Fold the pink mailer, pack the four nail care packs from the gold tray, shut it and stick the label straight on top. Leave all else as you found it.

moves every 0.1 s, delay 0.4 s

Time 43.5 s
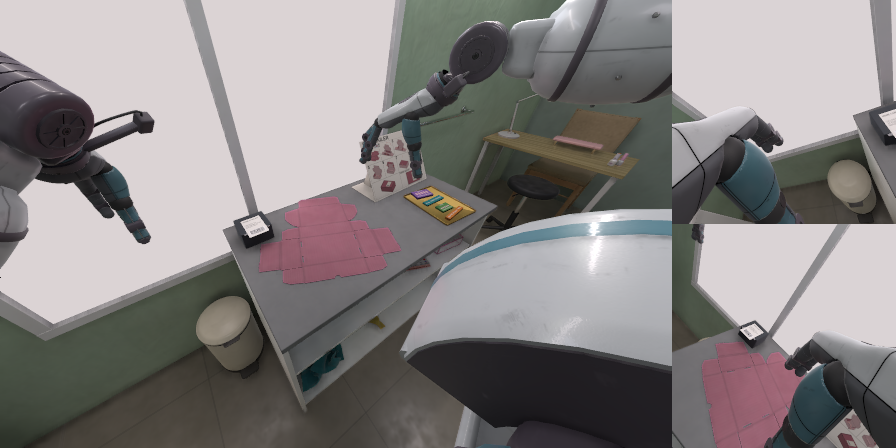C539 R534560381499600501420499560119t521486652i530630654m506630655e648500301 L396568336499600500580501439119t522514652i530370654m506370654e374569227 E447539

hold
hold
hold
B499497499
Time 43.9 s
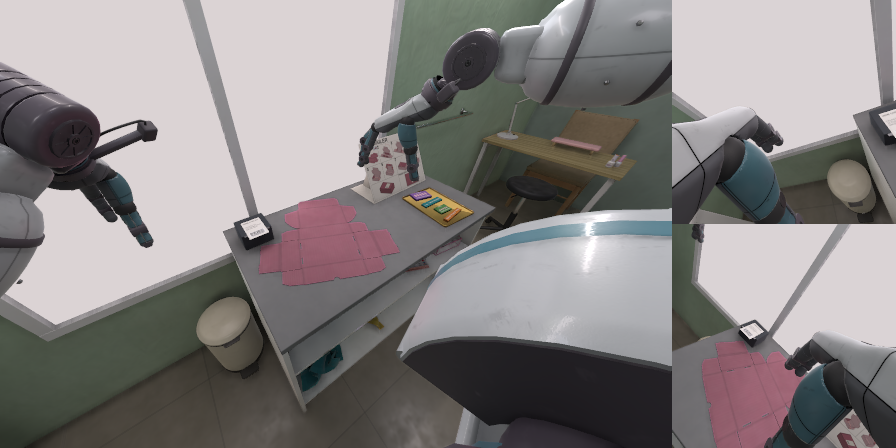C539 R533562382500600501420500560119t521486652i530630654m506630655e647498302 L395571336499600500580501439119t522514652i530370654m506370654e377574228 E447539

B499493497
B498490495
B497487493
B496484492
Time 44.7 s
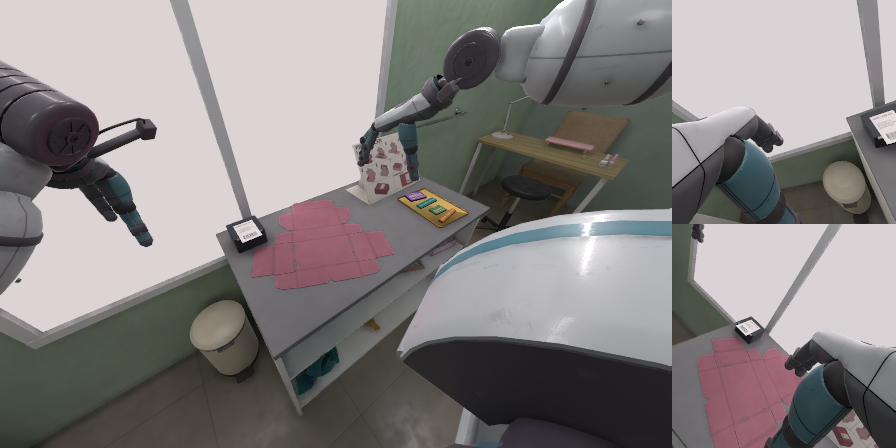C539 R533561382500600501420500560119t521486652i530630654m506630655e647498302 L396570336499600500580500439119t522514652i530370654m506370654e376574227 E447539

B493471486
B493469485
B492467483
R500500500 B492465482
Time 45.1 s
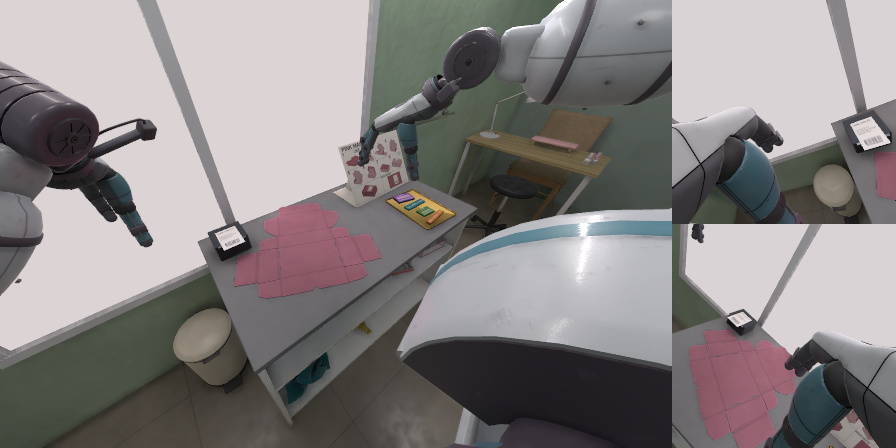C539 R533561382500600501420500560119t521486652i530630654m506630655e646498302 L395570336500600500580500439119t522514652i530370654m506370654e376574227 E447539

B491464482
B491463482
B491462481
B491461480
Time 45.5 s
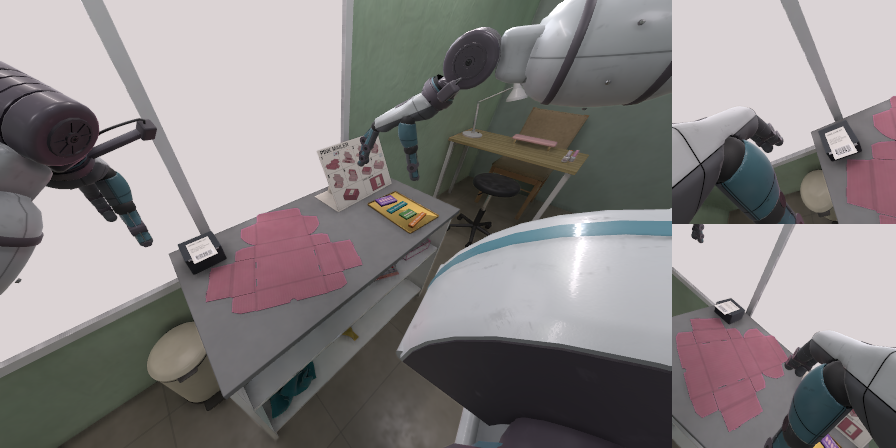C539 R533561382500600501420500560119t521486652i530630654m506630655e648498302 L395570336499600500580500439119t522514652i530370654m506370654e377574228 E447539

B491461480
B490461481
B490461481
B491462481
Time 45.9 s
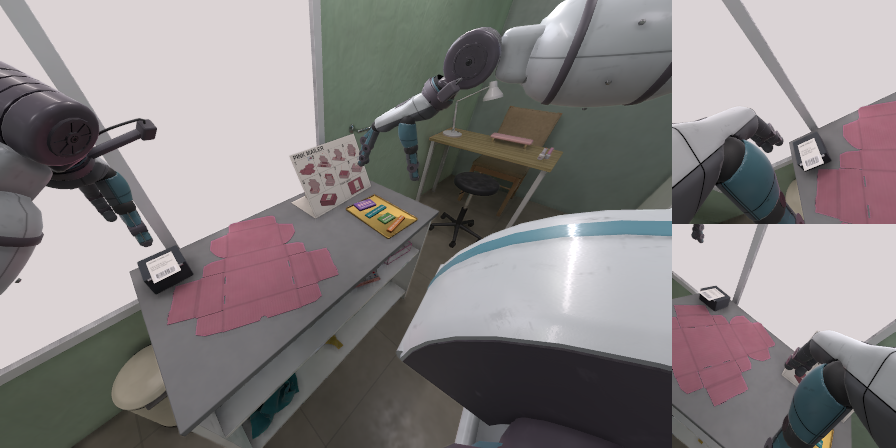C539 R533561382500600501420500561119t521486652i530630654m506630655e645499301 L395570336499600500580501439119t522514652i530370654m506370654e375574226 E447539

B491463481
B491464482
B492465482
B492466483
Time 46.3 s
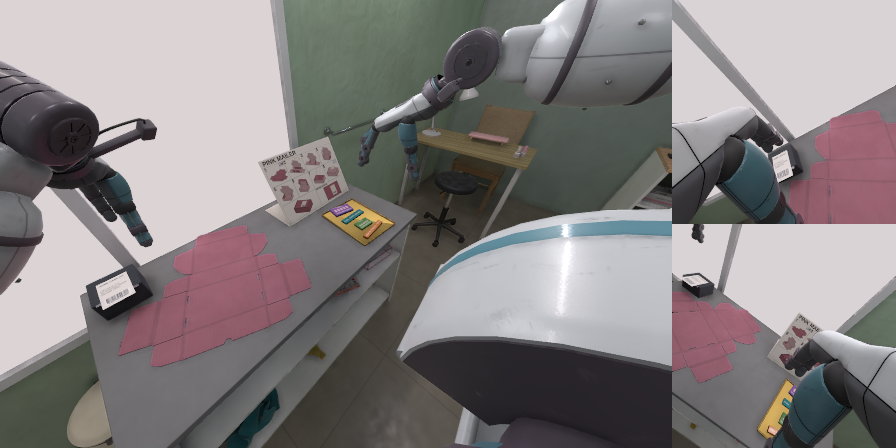C539 R533561381500600501420500560119t521486652i530630654m506630655e645499301 L395570336499600500580501439119t522514652i530370654m506370654e375574226 E447539

B492468484
B493470486
B494473486
B494476487
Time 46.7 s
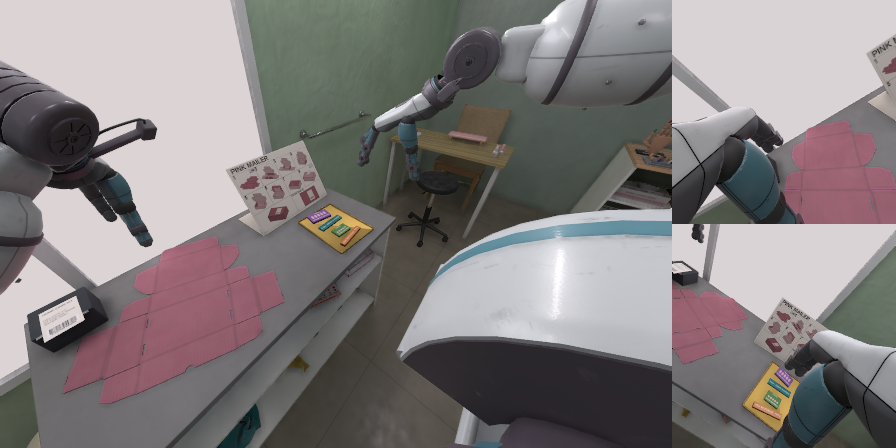C539 R533561381500600501420500560119t521486652i530630654m506630655e645499301 L395570336499600500580501439119t522514652i530370654m506370654e375574226 E447539

B495478489
B496480491
B496483492
B497487493
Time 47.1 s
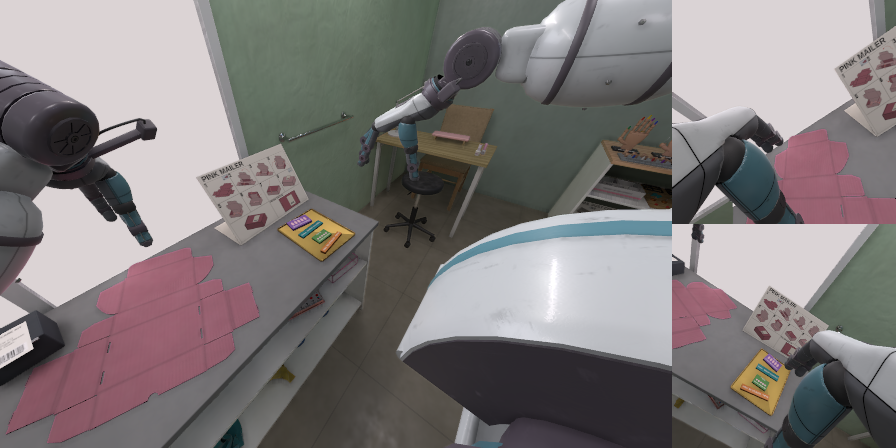C539 R533561381500600501420500560119t521486652i530630654m506630655e646499301 L395570336499600500580501439119t522514652i530370654m506370654e375574226 E447539

B498490495
B498493497
B499497498
hold
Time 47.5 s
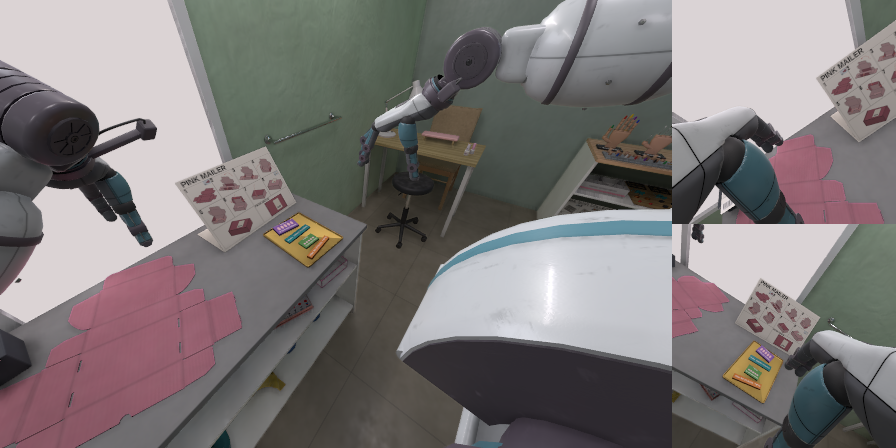C539 R533561381500600501420500560119t521486652i530630654m506630655e646499301 L395570336499600500580501439119t522514652i530370654m506370654e376574227 E447539

hold
hold
hold
hold
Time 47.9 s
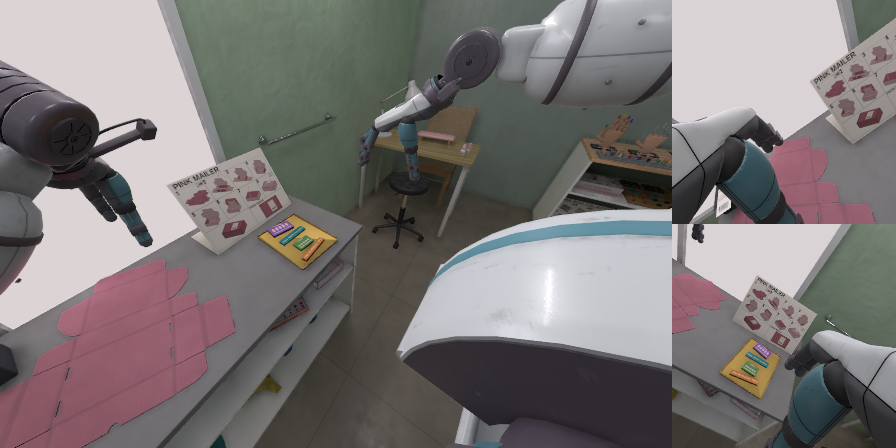C539 R533561381500600501420500560119t521486652i530630654m506630655e647499302 L395570336499600500580501439119t522514652i530370654m506370654e376574228 E447539

E502500
E518504
E547510
E582517
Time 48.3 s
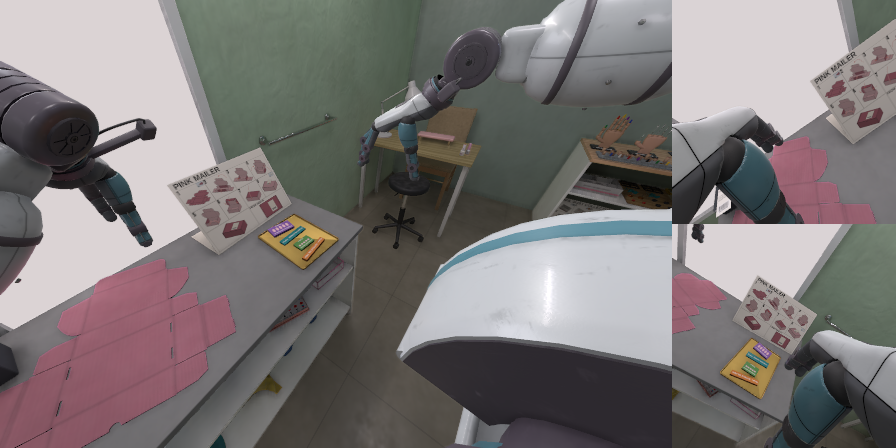C539 R533561382500600501420500560119t521486652i530630654m506630655e648499302 L395570336499600500580501439119t522514652i530370654m506370654e377574228 E447539

E610523
E623526
E619525
E599521
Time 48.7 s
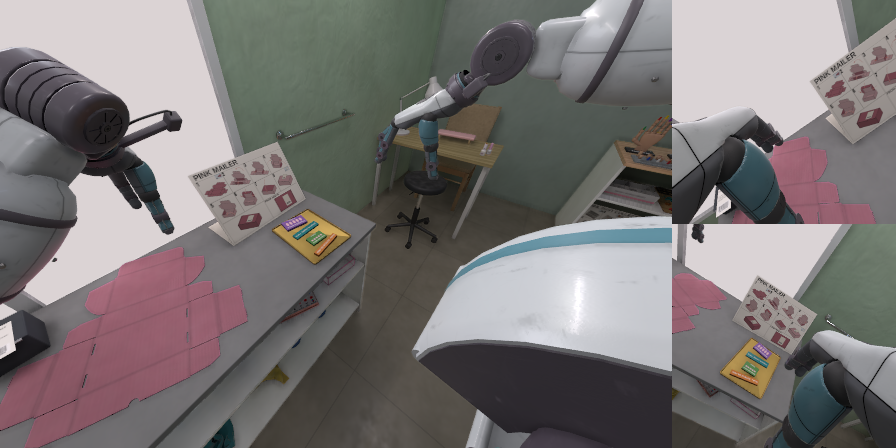C541 R558560374500600501431500572119t521486652i530630654m506630655e658498277 L414569352499600500569501427119t522514652i530370654m506370654e379573248 E456541

E565514
hold
hold
hold
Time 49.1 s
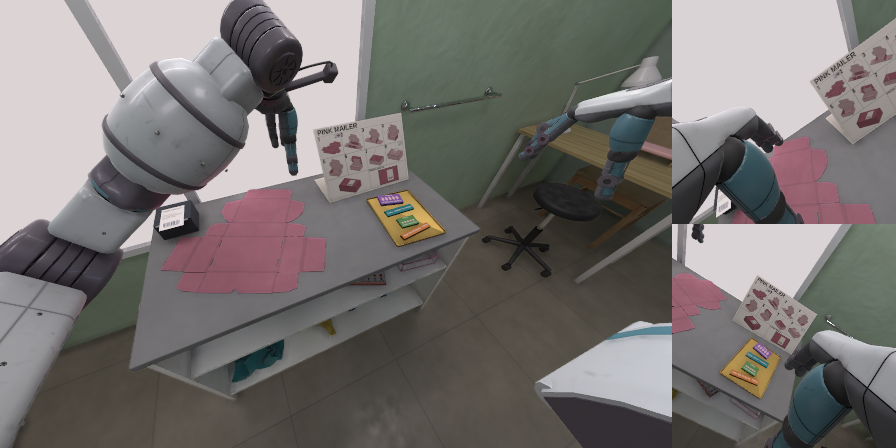C547 R622558329501600500475500597119t521486652i530630654m506630655e662495196 L485567379499600500525501403119t522514652i530370654m506370654e404571306 E485547

hold
hold
hold
R493504503500499500500 L497507496e490497498
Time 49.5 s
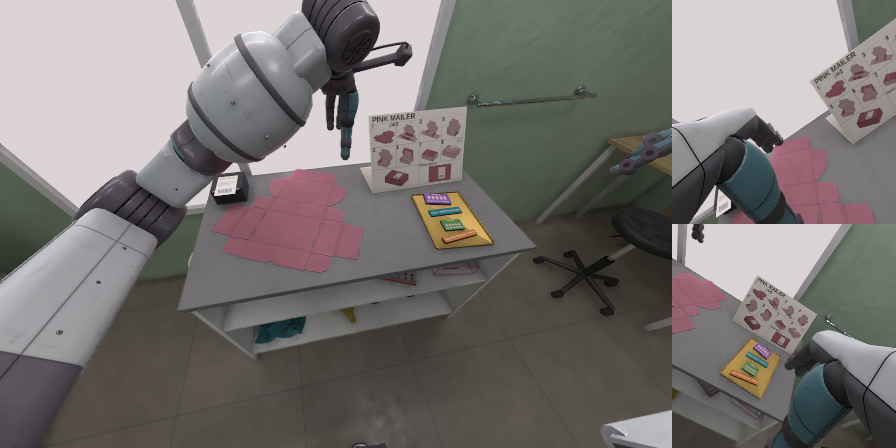C549 R632558315501600500486500599119t521486652i530630654m506630655e657495178 L503567380500600501514501401119t522514652i530370654m506370654e413570316 E492549

R484508507500497500500 L494514490501500500500e478493494
R472513512500494500500 L488524484502500500500e465488490
R463517516500492500500 L485532479502500500500e458486486
R458521517500492500500 L483539476502500500500e463500482
R457520518500492500500 L483539475502500500500e470516480
R457521518500491500500 L483541474502500500500e474524478
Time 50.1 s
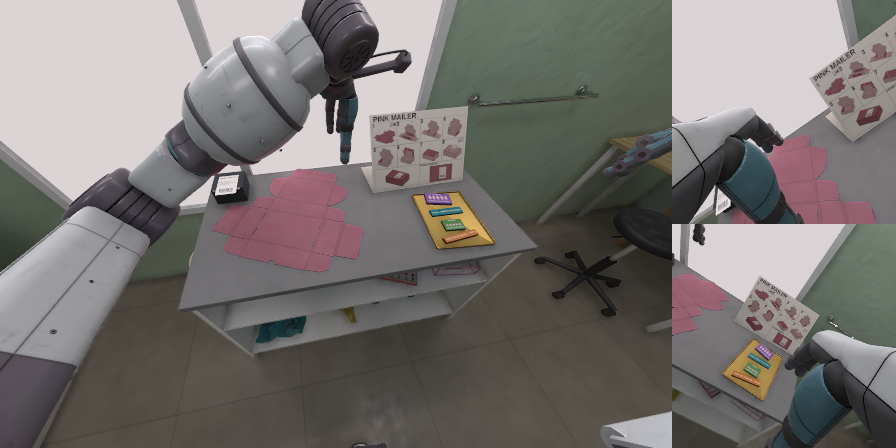C549 R629559316500600500484500599119t521486652i530630654m506630655e658495180 L502569378499600501514501401119t522514652i530370654m506370654e409569316 E492549

R458521518500491500500 L484540474502499500500e475523478
R458520519501492500500 L484538474502499500500
R457521518501492501500 L483539474502500500500
R457521518500491501500 L483539474503500500500
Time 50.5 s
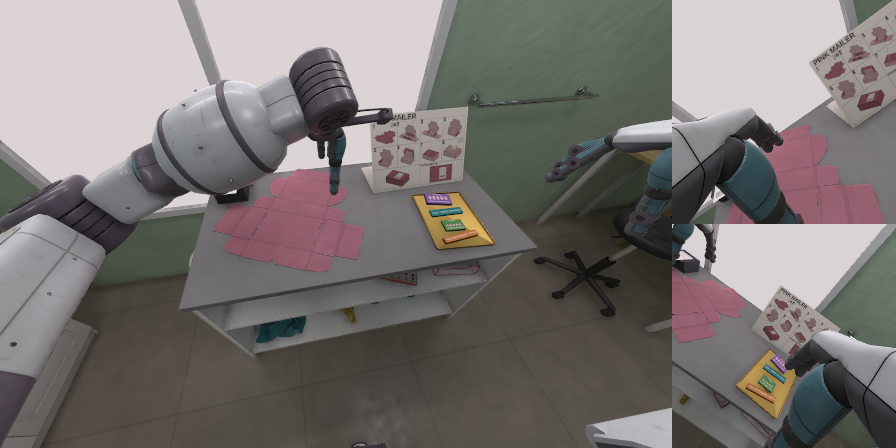C549 R612568323501600500473500596119t521486652i530630654m506630655e664498195 L495585368498600506514506401119t522514652i530370654m506370654e394569308 E492549

R458521518500491500500 L483539474503500500500e478519473
R458521519501492500500 L484540474502500500500e478517473
R457520518501492500500 L484539475502500500500e480517472
R457520518500491500500 L484538475502500500500e481516471
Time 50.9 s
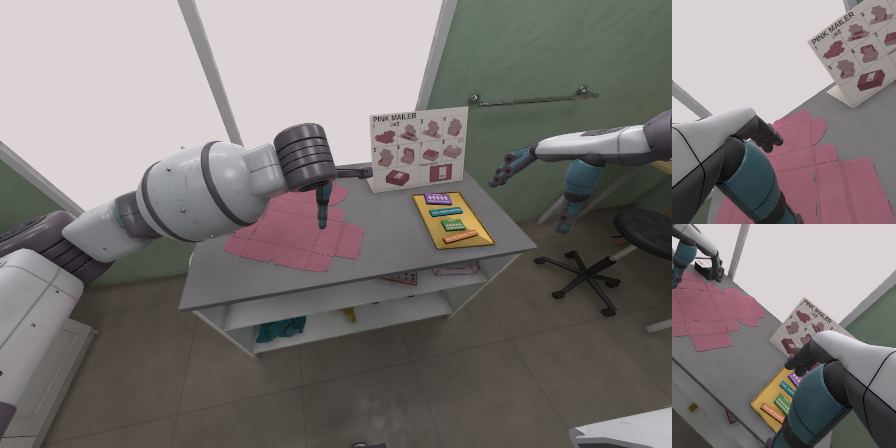C549 R591578332500600500459500591119t521486652i530630654m506630655e671511221 L487604356498599510514511402119t522514652i530370654m506370654e380581295 E492549

R457520518500491500500 L484535477502500501500e483514472
R457521518500491500500 L488528482502500500500e487510478
R457521518500492500500 L492519488e492506485
R457521518500492500500e474549547 L496509494500500500500
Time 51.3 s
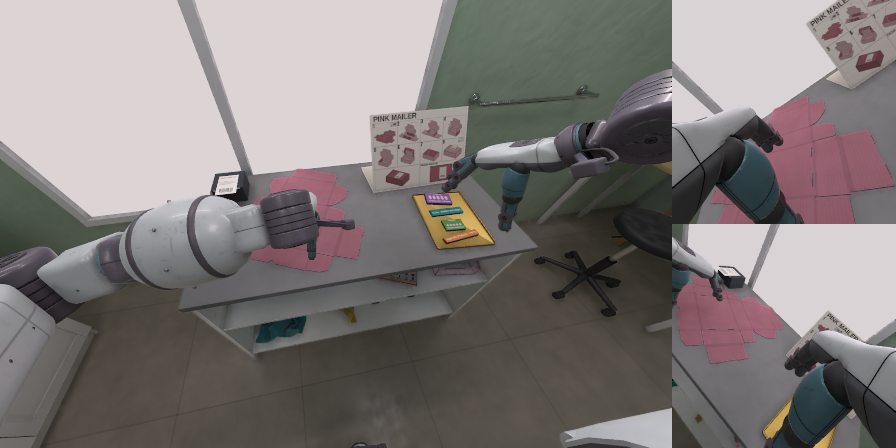C549 R575586339500600500449500586119t521486652i530630654m506630655e672529239 L480619346498599514514514402119t522514652i530370654m506370654e373587286 E492549

R457520519501491500500
R457521518501491500500 L500500500
R457521518501491500500
R457520518500492500500
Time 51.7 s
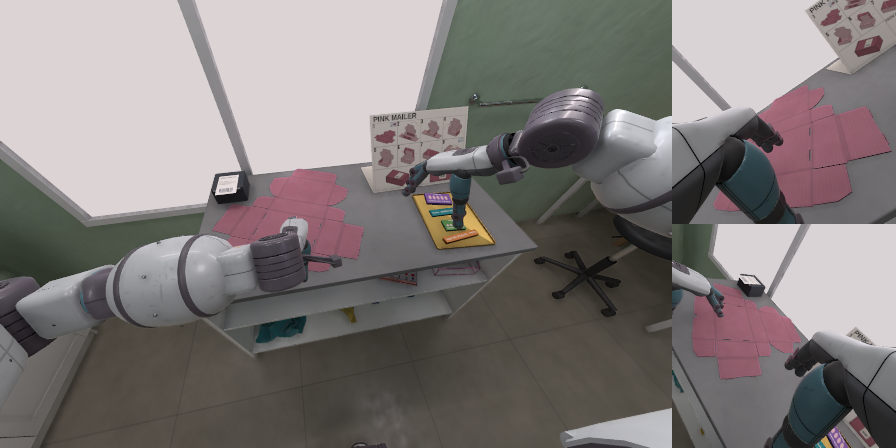C549 R556595347500600500438500578119t521486652i530630654m506630655e665556263 L475631338498598517514517403119t522514652i530370654m506370654e367592276 E492549

R457520518500492500500
R457521518501491500500
R457520518501491501500
R457520517501492501500
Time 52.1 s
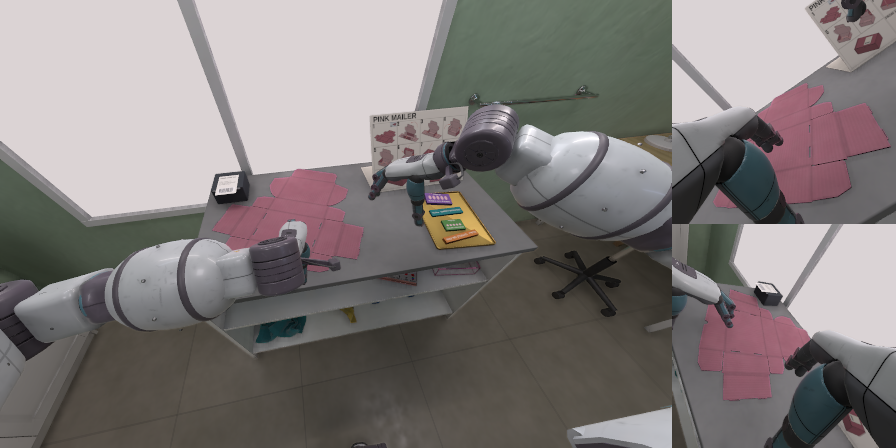C549 R537604355500600500428500569119t521486652i530630654m506630655e651574281 L475632338498598517514517403119t522514652i530370654m506370654e367592275 E492549

R457521517501492500500
R457521518500491500500e462514525
R457520518500491500500e462511523
R458520518501492501500e462511521
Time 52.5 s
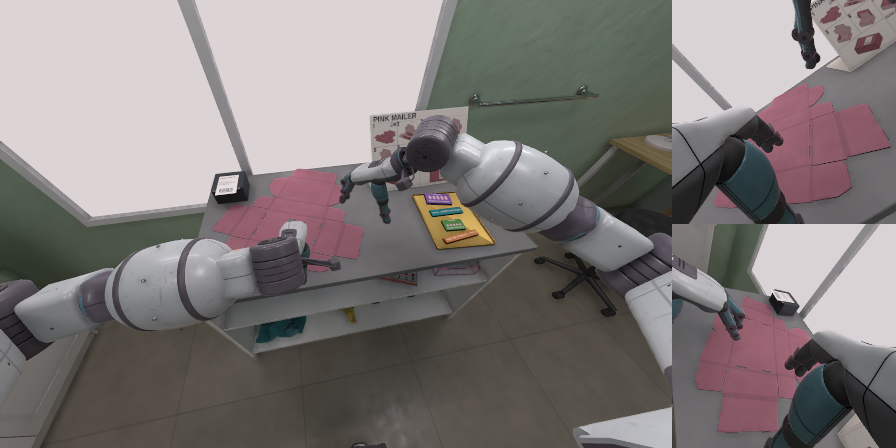C549 R519613363500600500419500559119t521486652i530630654m506630655e635587295 L475632338497598517514517403119t522514652i530370654m506370654e367592275 E492549

R461519516501493501500
R470515512501494500500
R480508509501496500500
R491504505
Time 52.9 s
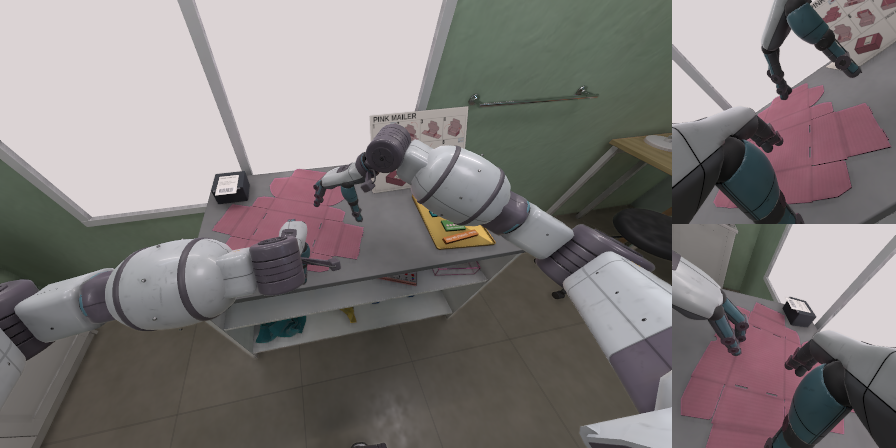C549 R500623371501600499412501548119t521486652i530630654m506630655e618593306 L475632338497598517514517403119t522514652i530370654m506370654e367592275 E492549

hold
hold
hold
hold
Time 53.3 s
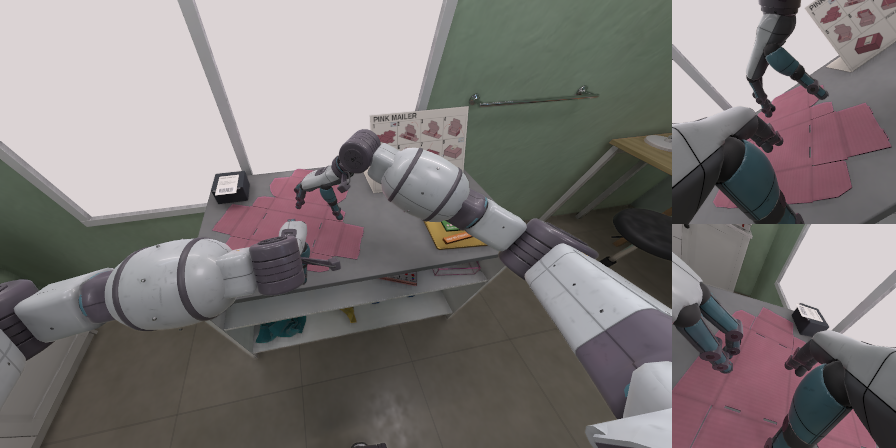C549 R486629377501600500408501540119t521486652i530630654m506630655e605596313 L475632338498598517514517403119t522514652i530370654m506370654e367592275 E492549

Li499500500m500508500
Li496500500m500539493
Li493500499m501567467
Li493500499m502563446
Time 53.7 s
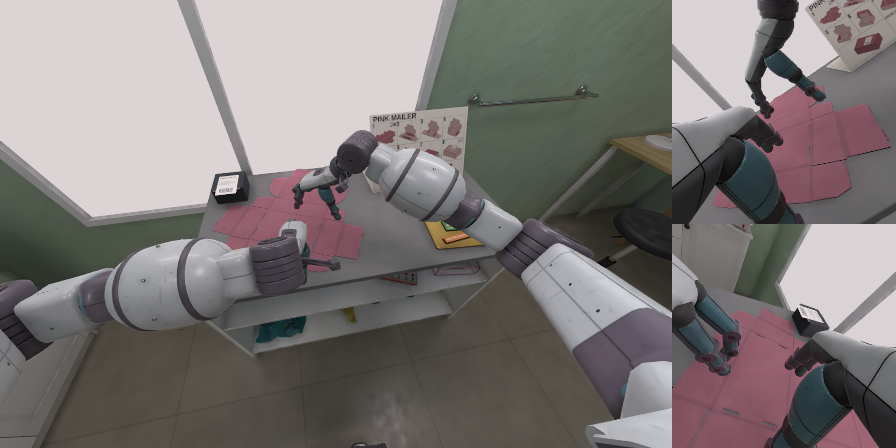C549 R486630378500600500408500540119t521486652i530630654m506630655e604597313 L475632338498598517514517403119t522514652i530370654m506370654e367592275 E492549

Lm502536452
hold
Lm501504490
Lm501501493
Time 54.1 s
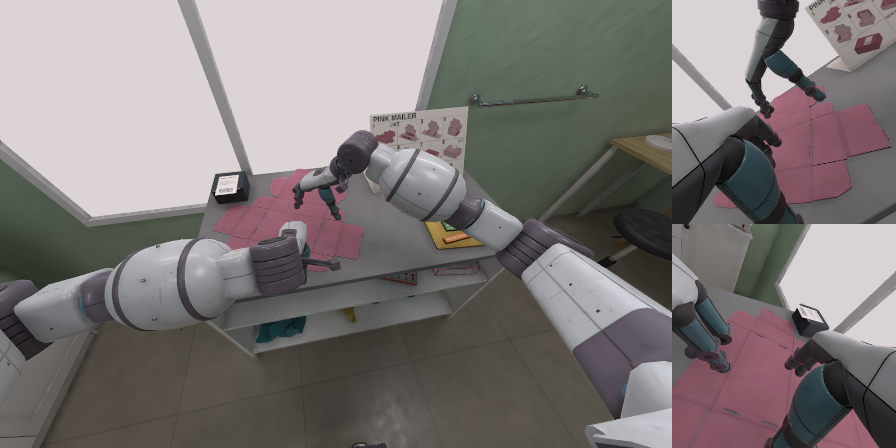C549 R486630378500600500408500540119t521486652i530630654m506630655e605597313 L475632338498598517514517403095t522514652i525371653m506424636e367592275 E492549

hold
Lm500499497
hold
Ri499500500m500497500
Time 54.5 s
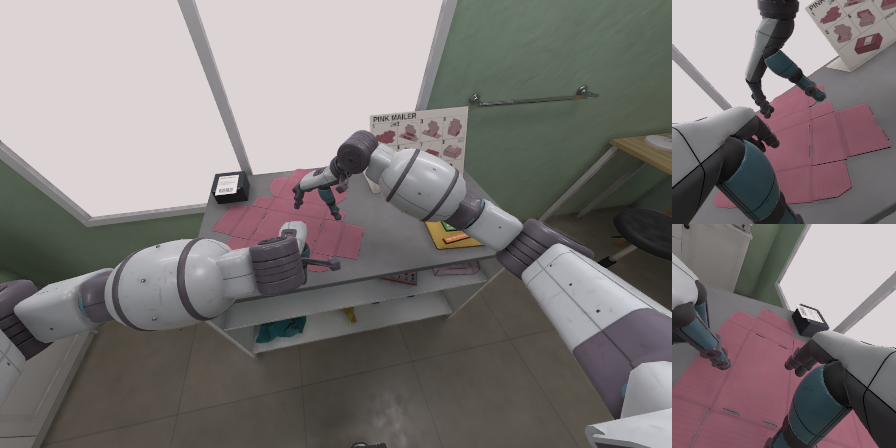C549 R486630378500600500408500540119t521486652i530630654m506630655e605597313 L475632338498598517514517403085t522514652i522371653m508446597e367592275 E492549

Ri497500500m500476497
Ri494500500m501442479
Ri493500499m502432450
Rm502451445
Rm502480460
hold
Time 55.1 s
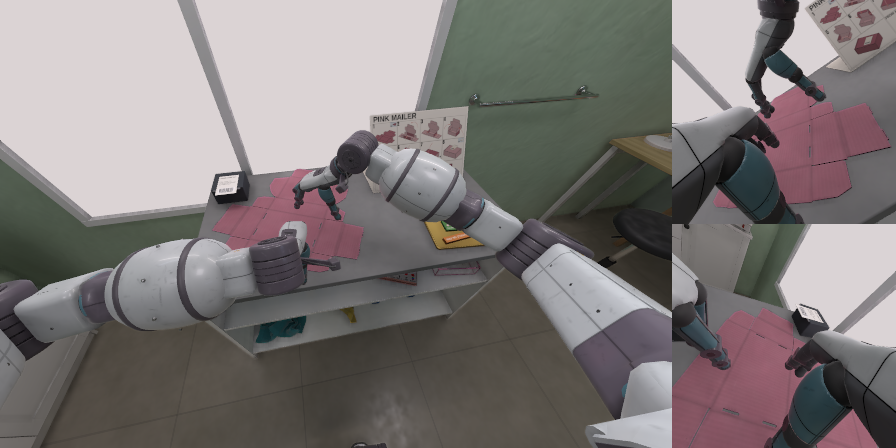C549 R486630378500600500408500540116t521486652i528629654m506616653e605597313 L475632338498598517514517403085t522514652i522371653m508446593e367592275 E492549

Rm501499495
Rm500500498
hold
hold
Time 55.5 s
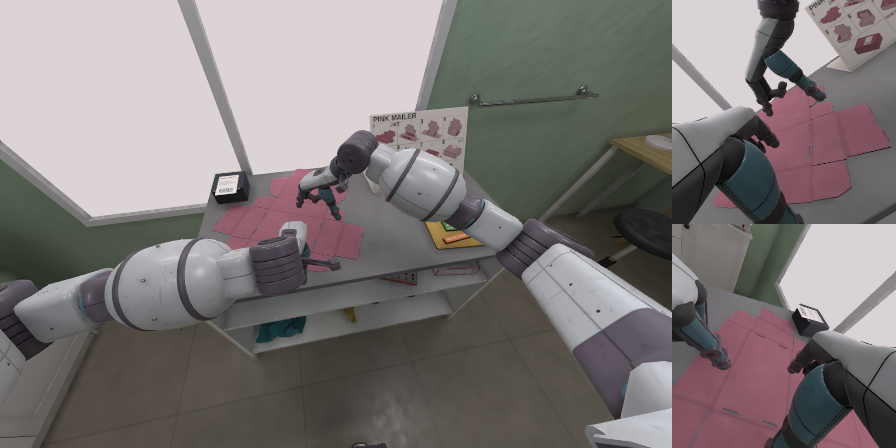C549 R486630378500600500408500540084t521486652i522626654m508555598e605597313 L475632338498598517514517403085t522514652i522371653m508446593e367592275 E492549

R499503500t500502501i499498501 L500501500t500498501i500509502
R499506500t500505501i499494500 L500503500t500495501i500513502
R499511501t500508501i500491500 L500504500t500492501i500514501
R498513501t500511501i500490500 L500505500t500489501i500512500
R497515501t500512501i500495500 L500506500t500488501i500510500
R497515501i500495500 L500507500i500511498
